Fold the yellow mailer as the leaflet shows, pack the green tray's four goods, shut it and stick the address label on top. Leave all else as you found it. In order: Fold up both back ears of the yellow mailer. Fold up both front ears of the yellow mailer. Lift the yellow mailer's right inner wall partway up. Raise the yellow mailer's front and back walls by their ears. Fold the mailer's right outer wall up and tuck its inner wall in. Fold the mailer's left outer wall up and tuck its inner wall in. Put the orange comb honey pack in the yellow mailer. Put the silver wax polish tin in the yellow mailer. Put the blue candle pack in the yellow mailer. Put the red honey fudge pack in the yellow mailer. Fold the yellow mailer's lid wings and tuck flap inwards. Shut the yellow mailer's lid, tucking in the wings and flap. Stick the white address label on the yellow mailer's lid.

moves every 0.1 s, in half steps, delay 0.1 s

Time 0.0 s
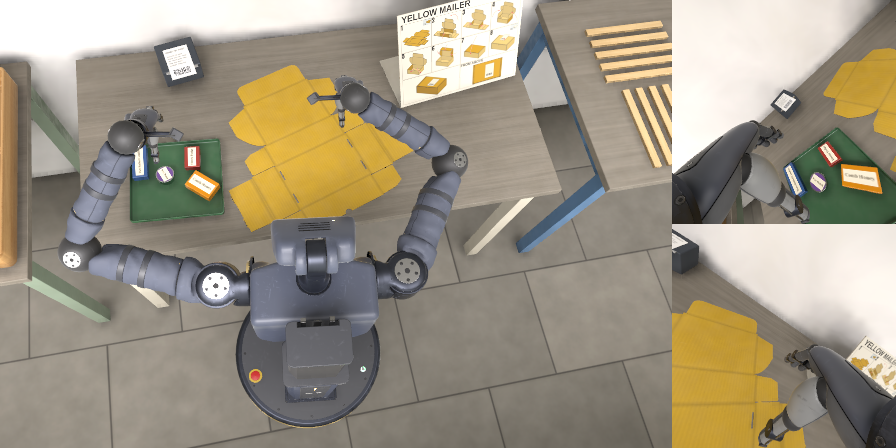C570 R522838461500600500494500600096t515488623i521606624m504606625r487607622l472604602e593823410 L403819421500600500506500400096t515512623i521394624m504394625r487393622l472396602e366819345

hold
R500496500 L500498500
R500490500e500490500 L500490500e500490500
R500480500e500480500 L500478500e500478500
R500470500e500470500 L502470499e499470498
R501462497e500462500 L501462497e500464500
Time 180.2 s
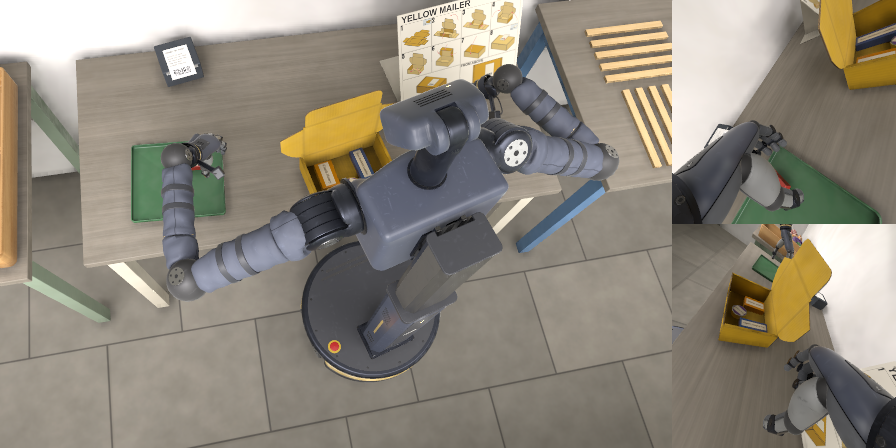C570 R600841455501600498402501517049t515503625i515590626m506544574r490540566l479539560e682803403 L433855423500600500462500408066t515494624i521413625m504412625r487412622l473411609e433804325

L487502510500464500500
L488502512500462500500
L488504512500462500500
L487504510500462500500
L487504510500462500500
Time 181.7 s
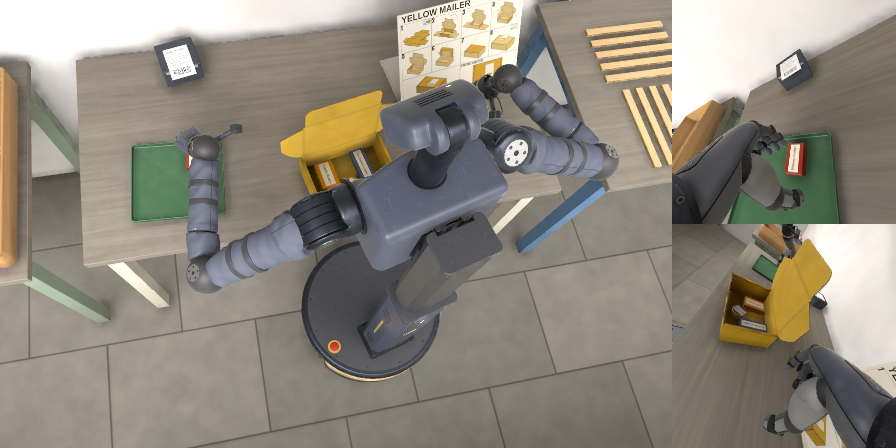C570 R600841455501600498402501517049t515503625i515590626m506544574r490540566l479539560e682803402 L423858432500600500560500420066t515494624i521413625m504412625r487412622l473411609e441820332

L487504510498462501500
L485504511500464500500
L487504510500464500500
L487504510500462500500
L487502510500462500500
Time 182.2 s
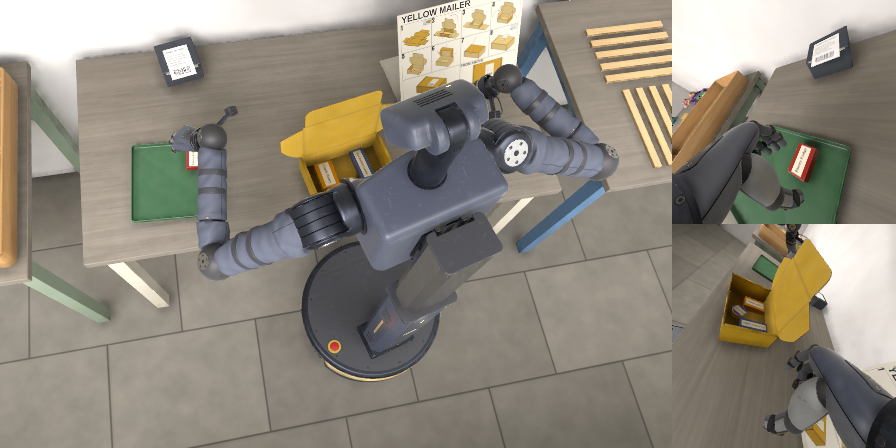C570 R600841455501600498402501517049t515503625i515590626m506544574r490540566l479539560e682803402 L419859435500600500586500449066t515494624i521413625m504412625r487412622l473411609e445827342

L485504511500464500500
L485504511498464501500
L486504509498462501500
L486502509500462500500
L487504510500464500500
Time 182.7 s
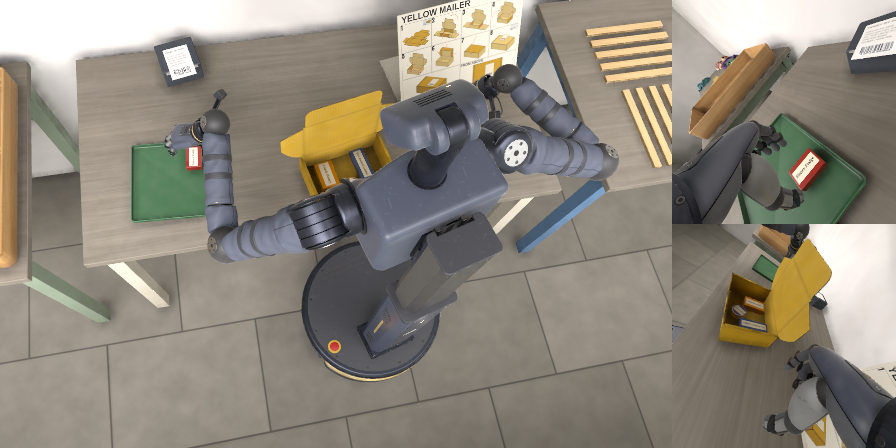C570 R600841455501600498402501517049t515503625i515590626m506544574r490540566l479539560e682803402 L415860438500600500598500483066t515494624i521413625m504412625r487412622l473411609e449831354

L487504510500464500500
L487502510500466500500
L492500506500478500500
hold
hold
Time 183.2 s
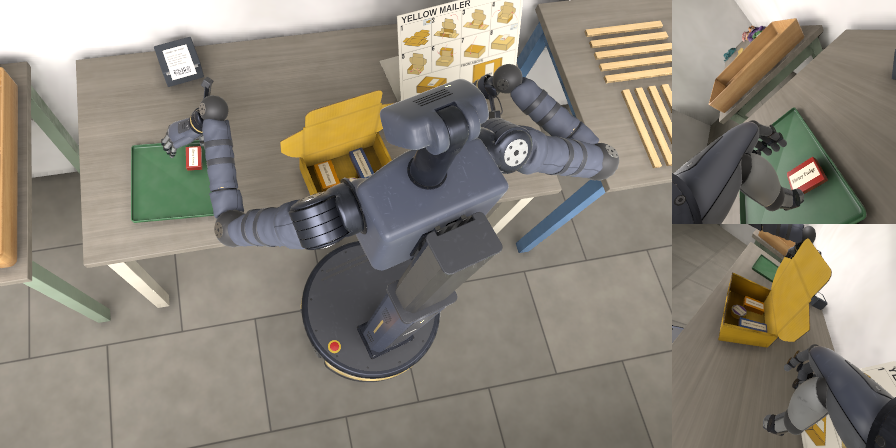C570 R600841455501600498402501517049t515503625i515590626m506544574r490540566l479539560e682803402 L412861440501600500600499510066t515494624i521413625m504412625r487412622l473411609e453832365

hold
hold
L501538497500502500500
L501570497
L501570497500502500500
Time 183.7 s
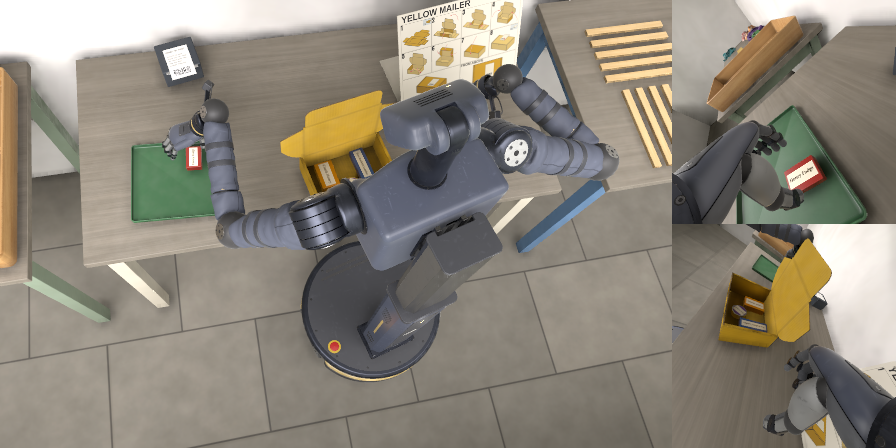C570 R600841455501600498402501517049t515503625i515590626m506544574r490540566l479539560e682803402 L413866440501600500600499509066t515494624i521413625m504412625r487412622l473411609e454833364

L502552499
L502542499e506504495
L502538499e503502496
L500524500
L500508500
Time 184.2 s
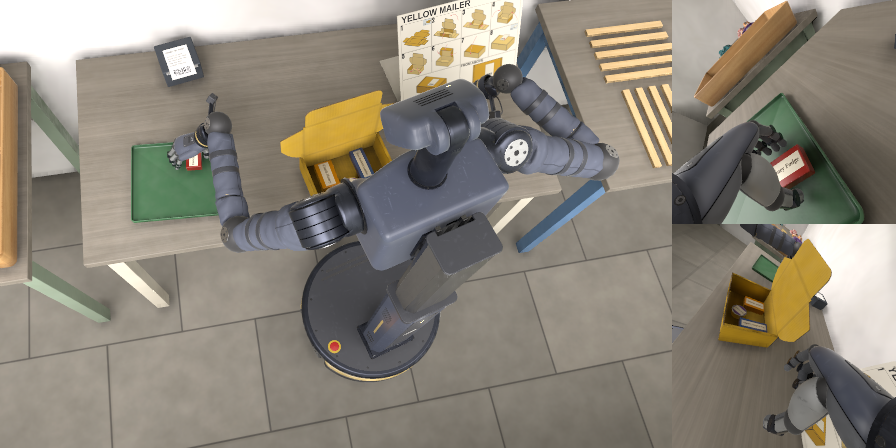C570 R600841455501600498402501517049t515503625i515590626m506544574r490540566l479539560e682803402 L413880440501600500600499508066t515494624i521413625m504412625r487412622l473411609e456835363

hold
Lt500496500i500505500m500504500r500504500l500502500
Lt500495500i500506500m500505500r500505500l500503500
Lm500505500r500505500l500502500
Lt500496500i500505500m500505500r500505500l499499499
Lt500496500i500505500m500505500r500505500l499497498
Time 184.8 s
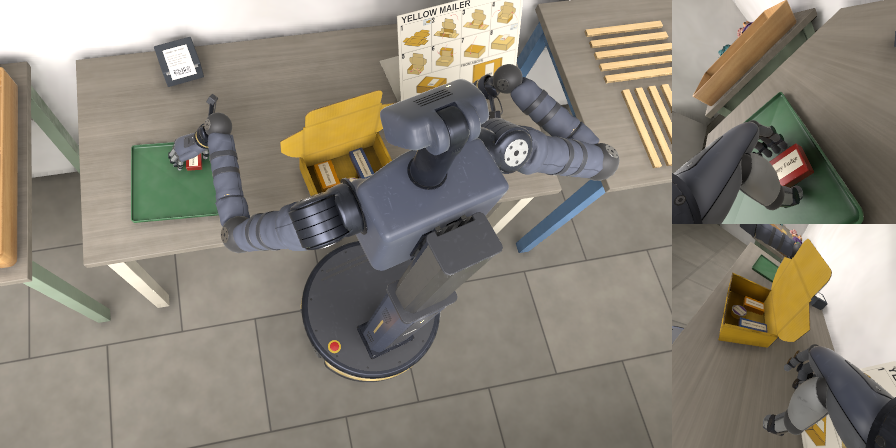C570 R600841455501600498402501517049t515503625i515590626m506544574r490540566l479539560e682803402 L413880440501600500600499508057t515490624i521418625m504417625r487417622l474417611e457835362

Lt500496500i500505500m500505500r500505500l499497498
Lt500496500i500505500m500505500r500505500l499492498
Lt500496500i500505500m500505500r500505500
Lt500496500i500505500m500505500r500505500
Lt500496500i500505500m500505500r500505500
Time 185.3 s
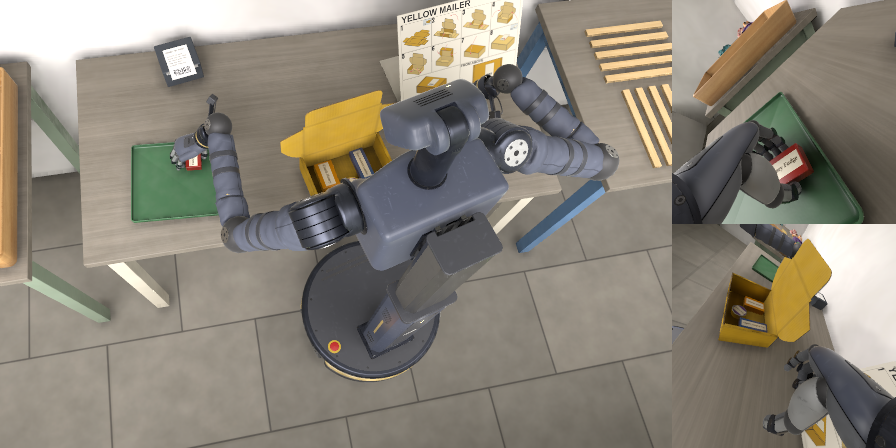C570 R600841455501600498402501517049t515503625i515590626m506544574r490540566l479539560e682803402 L413880440501600500600499508044t515485624i521426625m504425625r487424622l473412610e457835362

Lt500501500i500499500m500505500r500505500
Lt500496500i500501500m500500499r500505500
Lt500490498i500503499m500500499r500501500
Lt500485498i500506499m500501499r500501500
Lt500487498r500502499
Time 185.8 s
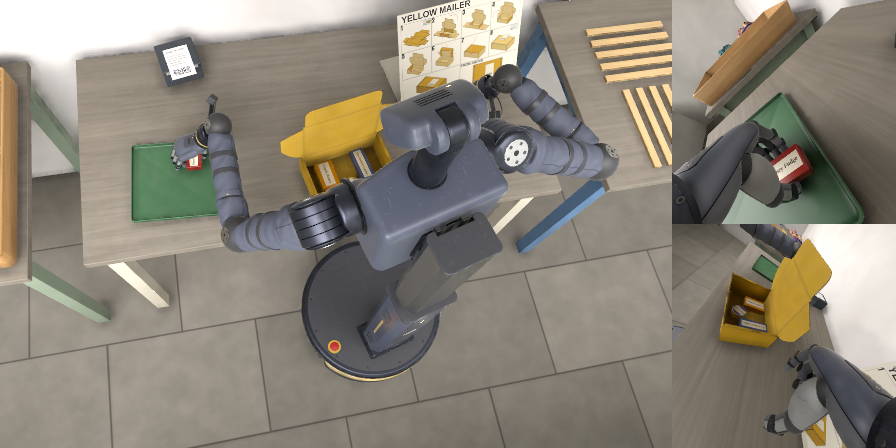C570 R600841455501600498402501517049t515503625i515590626m506544574r490540566l479539560e682803402 L413880440501600500600499508042t516484625i521427625m504427625r487429622l472410609e457835362

Li500507499m500504499
hold
hold
L502454499t499489498m500503500
L508410494
L529408477
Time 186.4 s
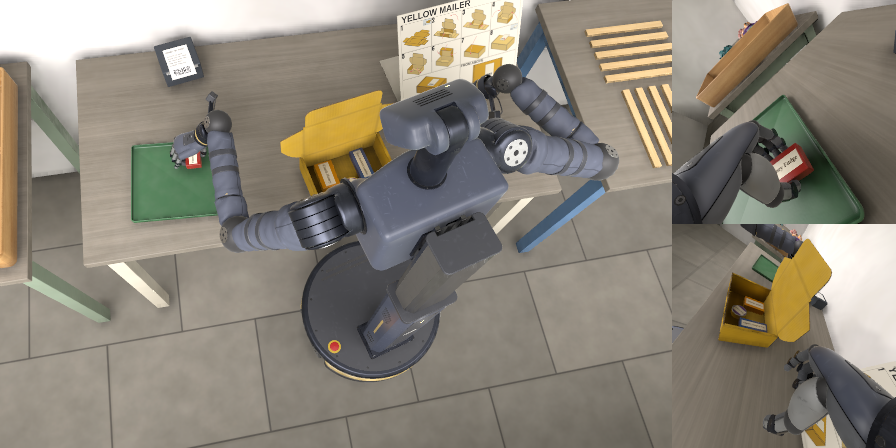C570 R600841455501600498402501517049t515503625i515590626m506544574r490540566l479539560e682803402 L413876439501600500600499508040t516483624i521428625m504428625r487429622l472410609e456835362

L557432458
L576454445
L580468440e510514451
L567482451e513512461
L550488466e543528482
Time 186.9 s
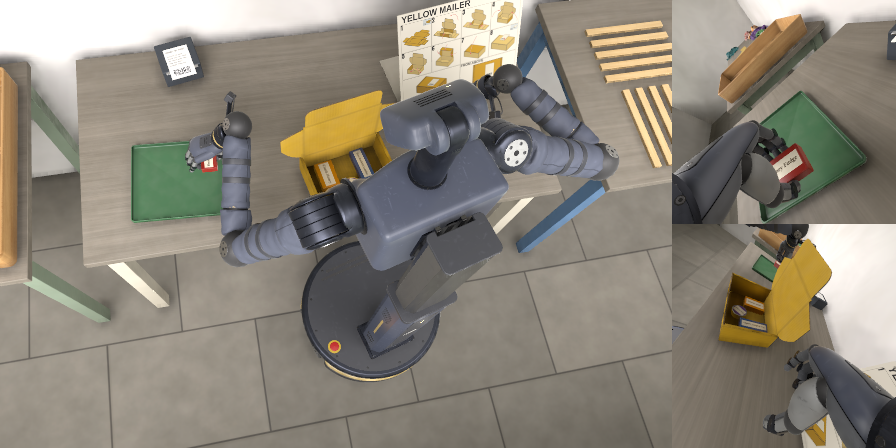C570 R600841455501600498402501517049t515503625i515590626m506544574r490540566l479539560e682803402 L430858427500600501600500508040t516483624i521428625m504428625r487429622l472410609e456836353

L543490473500502500500e606562510
L542490472e623562513
L539492471497510499500e584536496
L532494478498522501500e536514474
L522498485498532501500
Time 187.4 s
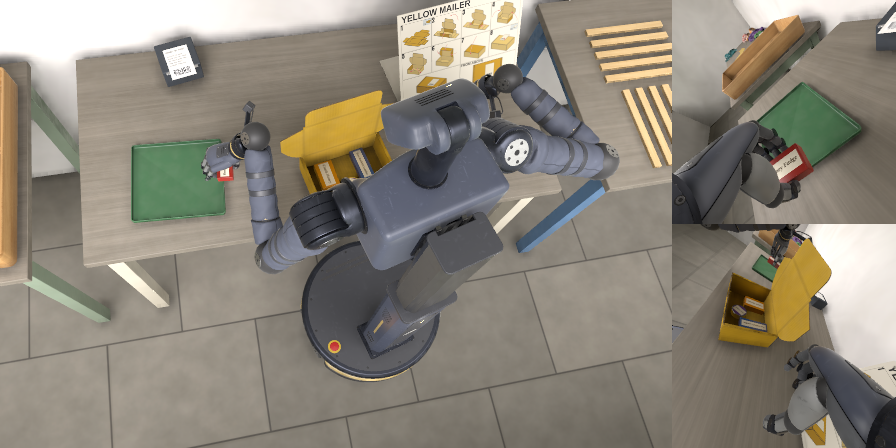C570 R600841455501600498402501517049t515503625i515590626m506544574r490540566l479539560e682803403 L441856420501600500600499502040t516483624i521428625m504428625r487429622l472410609e477848352

L517498490500538500500
L517498490500538500500
L520496491500538500500
L518496492500538500500
L515498491500536500500
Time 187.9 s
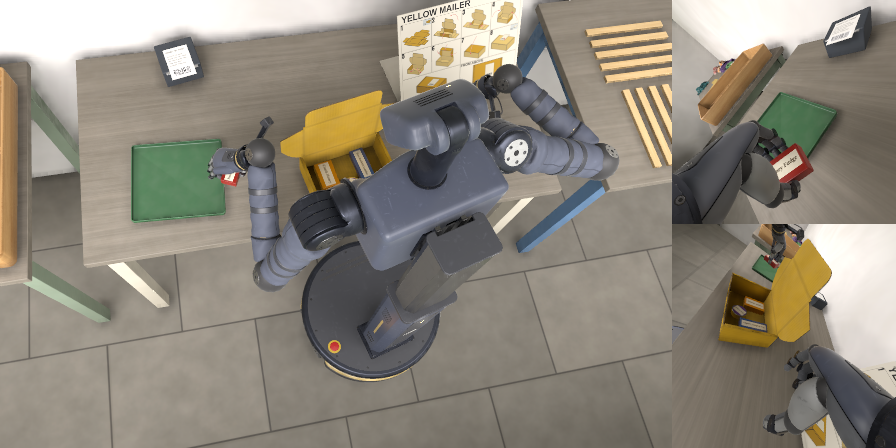C570 R600841455501600498402501517049t515503625i515590626m506544574r490540566l479539560e682803402 L446855417500600500595500467040t516483624i521428625m504428625r487429622l472410609e477847340

L515498491500536500500t498488498
L517498490500538500500
L517498490502538499500
L517496490502538499500
L517496490500536500500
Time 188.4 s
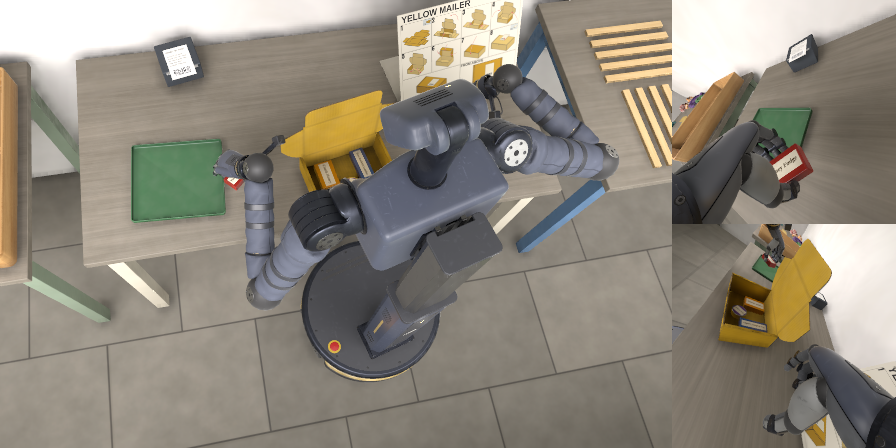C570 R600841455501600498402501517049t515503625i515590626m506544574r490540566l479539560e682803402 L451855414500600500577500436040t515483624i521428625m504428625r487429622l472410609e473844327

L518498492500536500500
L518498492500538500500
L517498490500538500500
L515498491500536500500
L517498490500538500500
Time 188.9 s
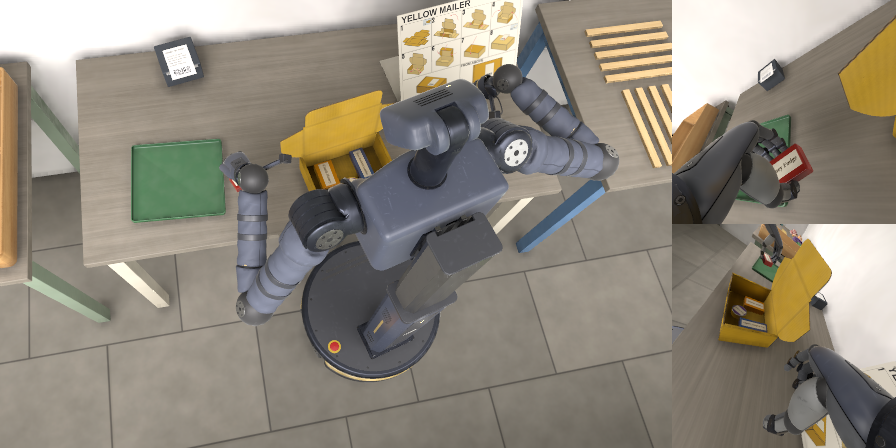C570 R600841455501600498402501517049t515503625i515590626m506544574r490540566l479539560e682803402 L456854411500600500550500413040t514483624i521428625m504428625r487429622l472410609e468837317

L517498490499538498500
L517498490499536498500
L515498491502536499500
L517498490502538499500t500488499
L517496490500538500500
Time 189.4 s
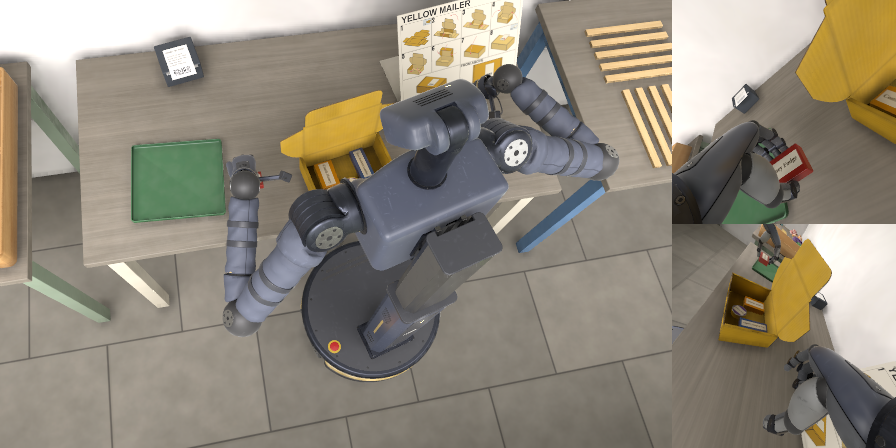C570 R600841455501600498402501517049t515503625i515590626m506544574r490540566l479539560e682803402 L460854409500600500517500401040t514483624i521428625m504428625r487429622l472410609e462829309

L515496491500538500500
L515498491500536500500
L515500491500536500500
L515498491500538500500
L515498491500538500500
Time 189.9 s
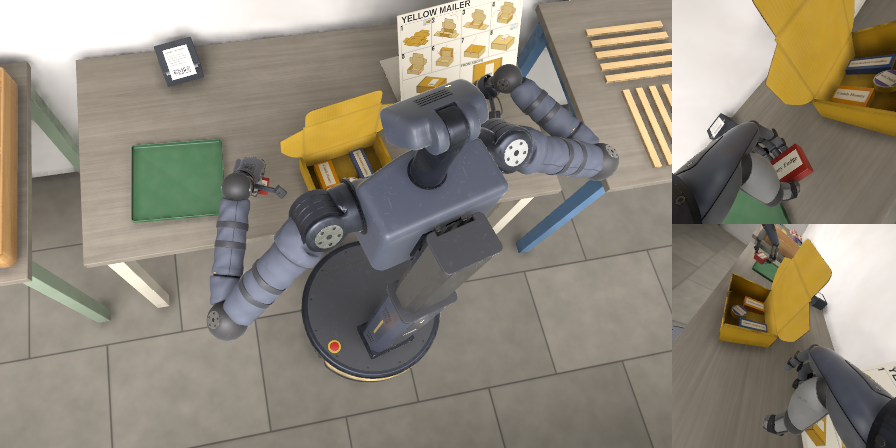C570 R600841455501600498402501517049t515503625i515590626m506544574r490540566l479539560e682803402 L465853406500600500481500402040t515483625i521428625m504428625r487429622l472410609e454819305

L515498491500536500500
L516498492499536498500
L516498492499538498500
L516498492500538500500
L515498491500538500500
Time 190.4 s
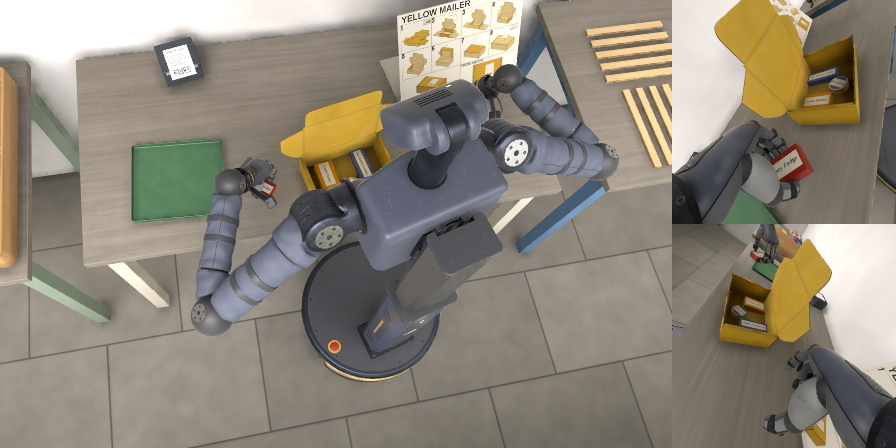C570 R600841455501600498402501517049t515503625i515590626m506544574r490540566l479539560e682803402 L469853404500600500447500415040t515483625i521428625m504428625r487429622l472410609e447812306

L516498492500538500500
L515498495500536500500
L514498496500536500500
L514498498500538500500
L514498498500538500500
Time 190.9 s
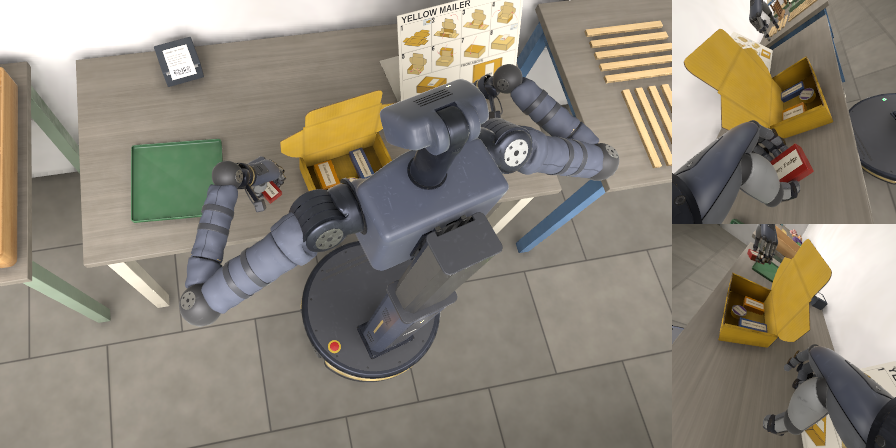C570 R600841455501600498402501517049t515503625i515590626m506544574r490540566l479539560e682803402 L474852402500600500421500439040t515483625i521428625m504428625r487429622l472410609e441808311

L514498498500538500500
L518498500500536500500t501488498
L544498515499524498500e506542546
L578498530e519564560
L595498546e528574578
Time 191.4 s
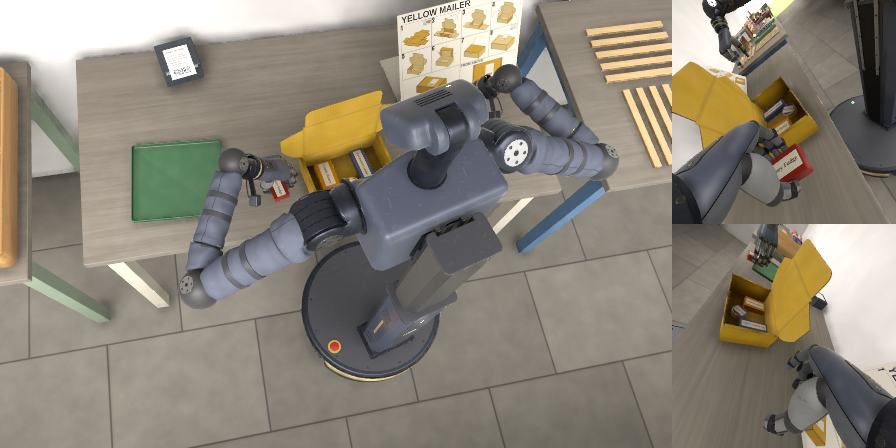C570 R600841455501600498402501517049t515503625i515590626m506544574r490540566l479539560e682803402 L480852403500600500407500464040t515483625i521428625m504428625r487429622l472410609e439812321

L594500555e536574591
L591500561e541568598
L589500562e548558599
L582510557
L573524548
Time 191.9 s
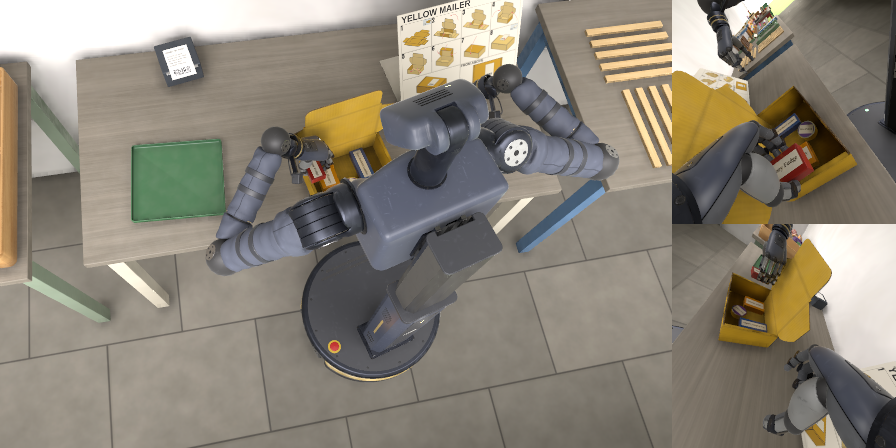C570 R600841455501600498402501517049t515503625i515590626m506544574r490540566l479539560e682803402 L507852419500600499407500464040t515483625i521428625m504428625r487429622l472410609e449831346

L545522530
L516508510
L500500500502500499500
hold
hold
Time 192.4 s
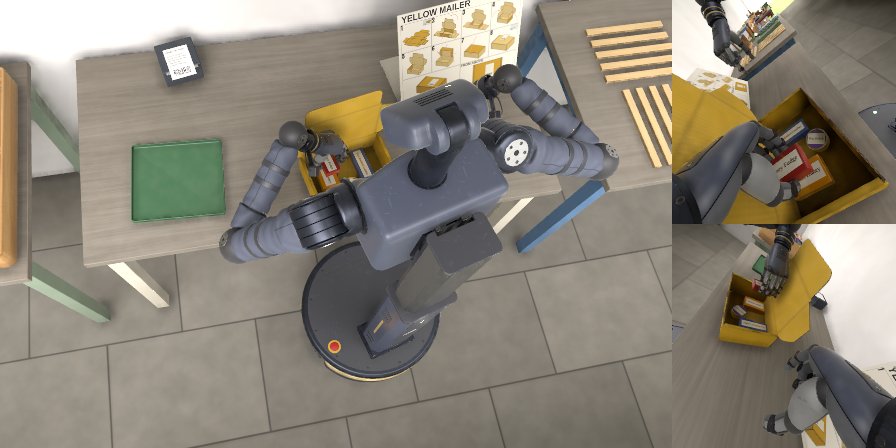C570 R600841455501600498402501517049t515503625i515590626m506544574r490540566l479539560e682803402 L515856425500600500407500464040t516483625i521428625m504428625r487429622l472410609e456836355

hold
L499534498
L499566498
L499570498
L499556498
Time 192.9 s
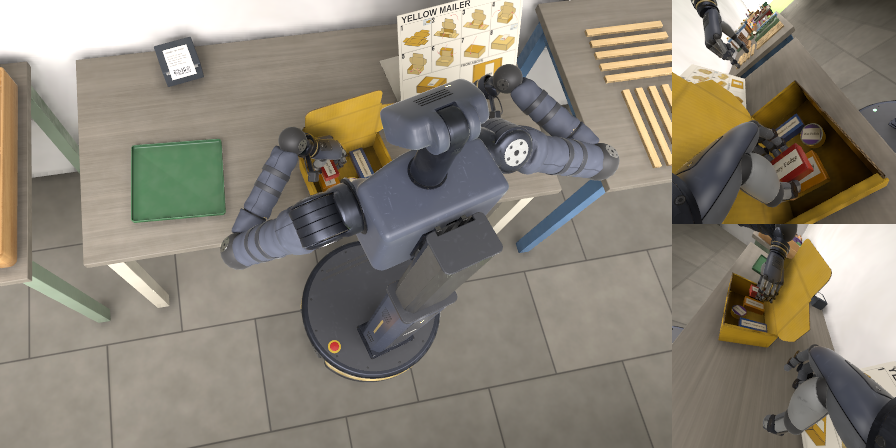C570 R600841455501600498402501517049t515503625i515590626m506544574r490540566l479539560e682803402 L515865424500600500407500464040t516483625i521428625m504428625r487429622l472410609e457837352

L500542500
L500530500t499491499i500505499r501501500
L500514500t500497500i500502500m500501500
Lt500501500i500499500m500499500r500499500l500499500
Lt500502500i500498500m500498500r499498500l500498499
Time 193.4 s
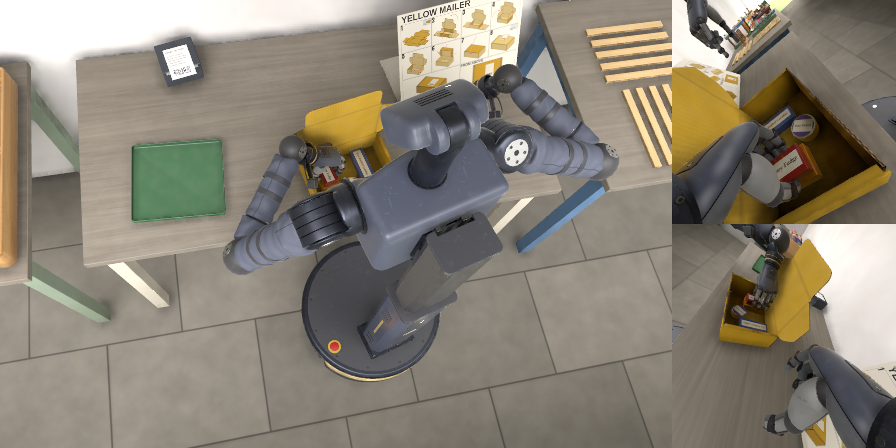C570 R600841455501600498402501517049t515503625i515590626m506544574r490540566l479539560e682803402 L515873424500600500407500464042t515485625i521427626m504427626r488428622l472410609e458838349

Lt500503500i500497500m500496500r499496500l500496499
Lt500504500i500496500m500495500r500495500l500495498
Lt500507500i500491500m500490500r500489500l500494497
Lt500504500l500497499
Lm500495500l500500501
Ll500503501
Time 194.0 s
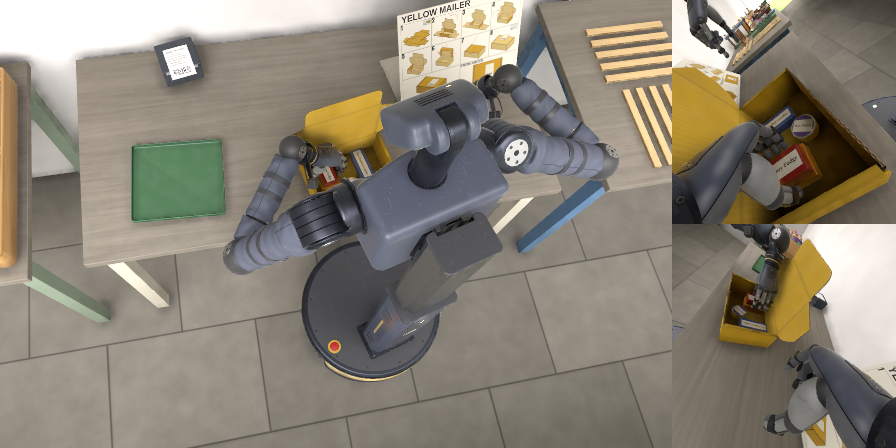C570 R600841455501600498402501517049t515503625i515590626m506544574r490540566l479539560e682803402 L515873424500600500407500464058t515491625i521417626m504417626r487416622l472404606e458838349

Lt500499500l500505502
Ll500505502
Ll500506502
Ll500503501
Ll500502500
L500494500l500501500
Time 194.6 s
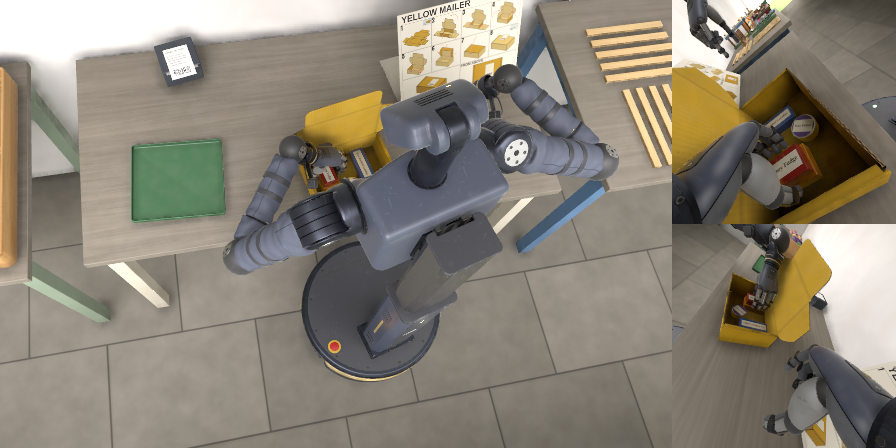C570 R600841455501600498402501517049t515503625i515590626m506544574r490540566l479539560e682803402 L515873424500600500407500464058t515490625i521417625m504416626r487416622l472412609e458838349

L500458500l500502500e499498512
L500418500
L496402495
L483406488500498500500
L462424476500486500500
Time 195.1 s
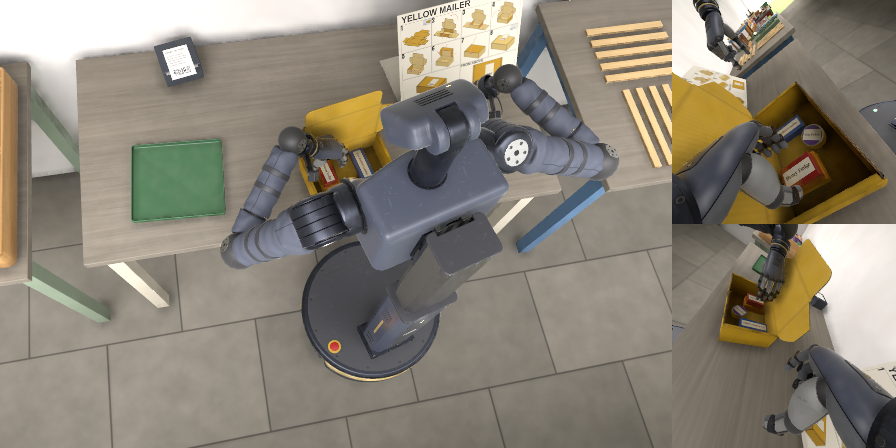C570 R600841455501600498402501517049t515503625i515590626m506544574r490540566l479539560e682803402 L515859424500600500407500464058t515490625i521417625m504416626r487416622l472414609e456836353

L443442463498472501500
L430456453498466501500e462466423
L422462451500466500500e463456407
L421466449500466500500e463442398
L421466449498466501500e469432395
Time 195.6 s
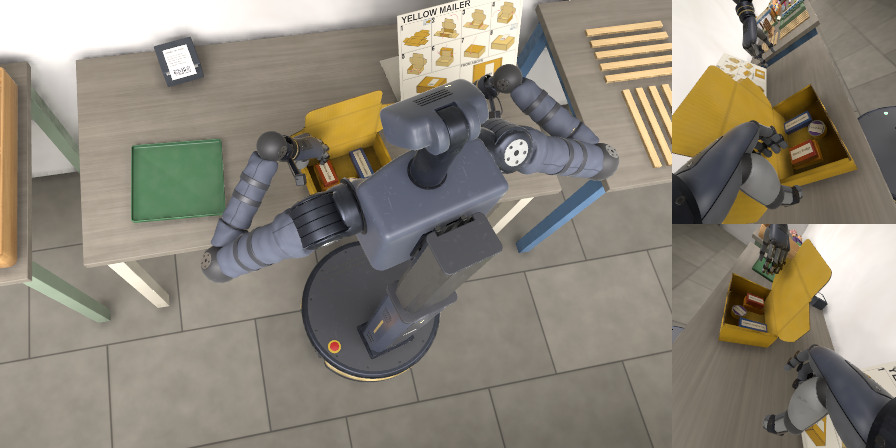C570 R600841455501600498402501517049t515503625i515590626m506544574r490540566l479539560e682803402 L499843414500600500418500443058t515490625i521417625m504416626r487416622l472414609e446827338

L422466451498466501500e480430397
L428468454500468500500e497440404
L453480471500480500500e505466440
hold
L496500502
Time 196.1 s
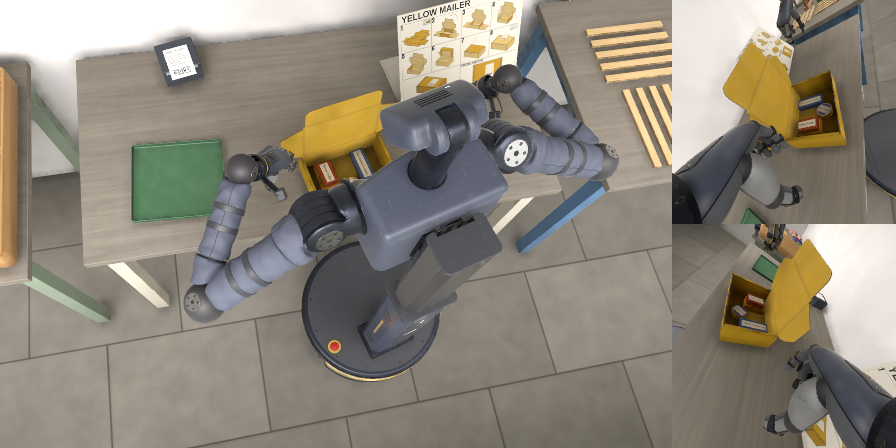C570 R600841454501600498402501517049t515503625i515590626m506544574r490540566l479539560e682803402 L480835402500600500437500422058t515490625i521417625m504416626r487416622l472414609e442811313

hold
hold
B492500498
B479500495
B464500491
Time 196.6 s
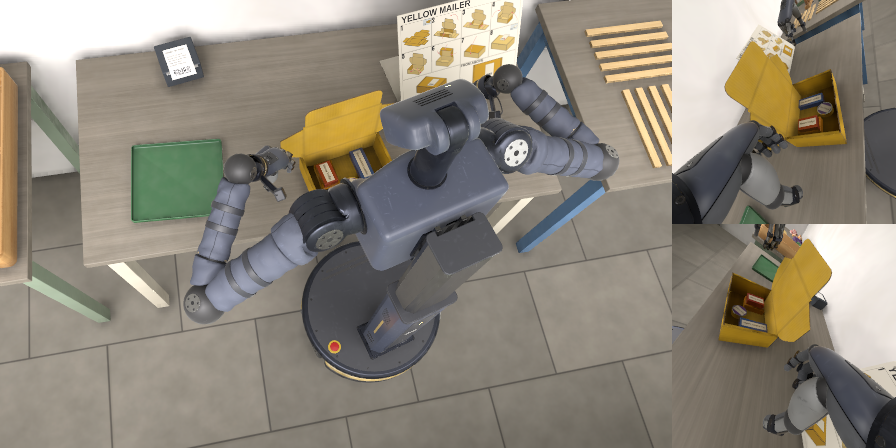C570 R600841454501600498402501517049t515503625i515590626m506544574r490540566l479539560e683803401 L480835402500600500437500422058t515490625i521417625m504416626r487416622l472414609e442811312

B452501488
B446501487
B447501488
B453500490
B463500492
